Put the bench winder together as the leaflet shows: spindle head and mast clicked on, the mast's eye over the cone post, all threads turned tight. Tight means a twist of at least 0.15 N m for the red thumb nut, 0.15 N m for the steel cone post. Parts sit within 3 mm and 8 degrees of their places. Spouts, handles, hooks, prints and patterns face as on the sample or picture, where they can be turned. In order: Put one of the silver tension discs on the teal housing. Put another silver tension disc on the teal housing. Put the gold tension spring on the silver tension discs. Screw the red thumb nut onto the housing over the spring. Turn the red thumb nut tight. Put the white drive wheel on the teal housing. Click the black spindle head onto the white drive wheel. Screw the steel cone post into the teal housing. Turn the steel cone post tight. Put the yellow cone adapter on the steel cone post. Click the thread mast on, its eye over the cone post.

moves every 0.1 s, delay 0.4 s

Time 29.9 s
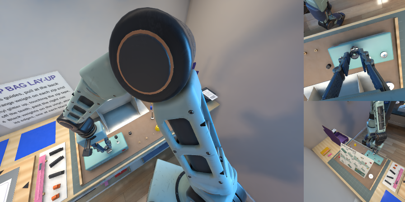C549 R437642293503600496414500448028e502516283

R501505500
R500506501
R500506501
R500505501
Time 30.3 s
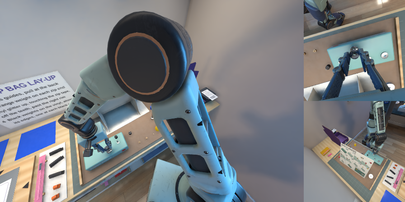C549 R437644293503600496414500448028e501517284

R500505500
R500506500
R500506501
R500506501
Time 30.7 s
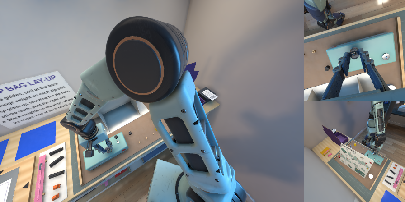C549 R437646293503600496414500448028e500518285

R500506501
R500506501
R500506500
R500506500
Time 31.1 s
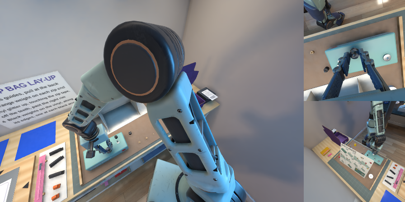C549 R437648293503600496414500448028e499519285

R500505500
hold
hold
hold
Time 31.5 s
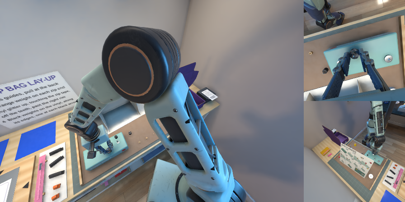C549 R437651293503600496414500448028e498520286

R500500500500500500513
hold
hold
hold
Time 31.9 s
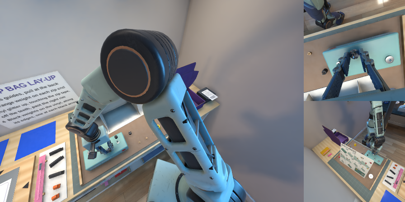C549 R437652293503600496414500448028e497521286

R500496500
R500488500
R502477504500498501491
R506467511500496501500
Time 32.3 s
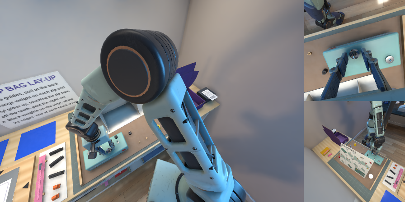C549 R437652293503600496414500448041e497521286

R512464522500493500500
R517467534501490500500
R521471541501488501500
R522472543500487501500
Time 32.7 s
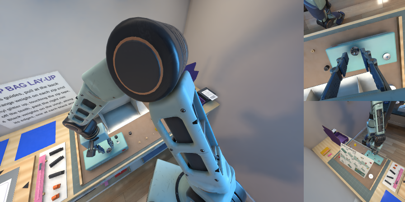C549 R438645294502600496415499447034e500518285

R522472543500487500500
R522472543501486500500
R522472543501486500500
R523472543501487501500
